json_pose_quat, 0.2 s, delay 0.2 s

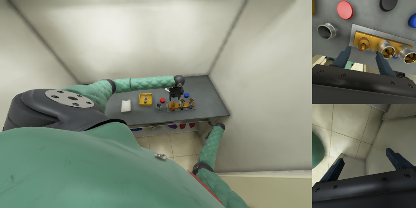R 731 -232 577, 0 0 -100, 95 -30 0, 110. L 674 219 942, 0 0 -100, 67 -74 0, 66. Base. Head 34 55. Camera 123 43 1677, 46 31 -83, 56 -83 0
{"right": {"position": [0.731, -0.232, 0.577], "rotation": [0.002, 0.807, 0.591, 0.000], "gripper": 0.110}, "left": {"position": [0.674, 0.219, 0.942], "rotation": [0.001, -0.933, -0.359, 0.000], "gripper": 0.066}, "base": [0.000, 0.000, 0.000], "head": [0.591, 0.967]}

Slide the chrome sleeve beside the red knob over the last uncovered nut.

{"right": {"position": [0.732, -0.232, 0.577]}, "left": {"position": [0.613, 0.293, 0.918], "rotation": [0.002, -0.933, -0.359, 0.001]}}
